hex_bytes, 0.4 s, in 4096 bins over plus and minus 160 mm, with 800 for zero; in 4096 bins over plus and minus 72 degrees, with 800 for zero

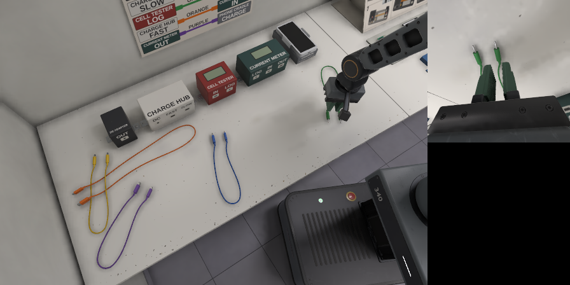R 375 735 478, 1 100 -1, -100 1 6, 15. Base. Camera 793, -1 90 43, 100 1 0

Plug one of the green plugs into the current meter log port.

7F87FBA077FD8037F4D72800800800
